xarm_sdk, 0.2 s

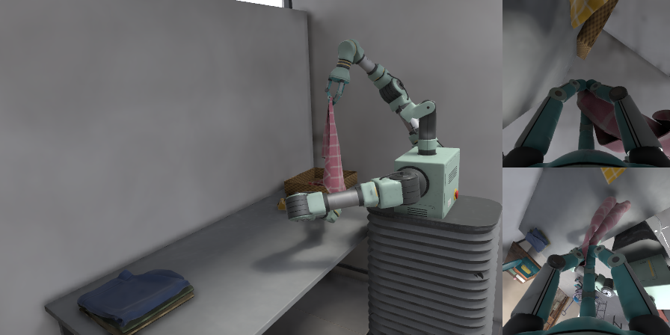R 438 -49 1365, 22 30 -93, -91 -28 -31, 0, tips 0 -5 147, 9 3 149, 2 5 144. L 454 -42 889, 42 -90 -14, 82 30 49, 0, tips 0 8 148, 6 -4 149, -8 -4 148. Base. Camera -325 1475 1492, 62 -75 -24, -78 -62 -8
right.set_servo_cartesian([437.6, -48.9, 1365.4, -161.7, 12.4, -68.6])
right.set_gripper_position(0)
right.move_thumb(0.0, -4.8, 147.3)
right.move_index(9.5, 3.3, 149.1)
right.move_middle(2.5, 5.1, 143.7)
left.set_servo_cartesian([453.8, -41.9, 888.7, 105.9, 59.1, 38.5])
left.set_gripper_position(0)
left.move_thumb(0.0, 8.0, 148.2)
left.move_index(6.3, -3.5, 149.0)
left.move_middle(-7.8, -3.7, 148.4)
base.move(0.0, 0.0, 0.0)

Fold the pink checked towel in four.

right.set_servo_cartesian([437.6, -48.9, 1365.5, -161.7, 12.4, -68.6])
right.set_gripper_position(333)
right.move_thumb(0.0, 31.0, 118.5)
right.move_index(-33.9, -19.3, 102.9)
right.move_middle(32.7, -18.7, 106.7)
left.set_servo_cartesian([453.7, -41.8, 889.4, 105.9, 59.1, 38.6])
left.set_gripper_position(341)
left.move_thumb(0.0, -28.4, 119.4)
left.move_index(-35.5, 20.9, 102.4)
left.move_middle(34.8, 20.4, 102.8)
base.move(0.0, 0.1, 0.0)
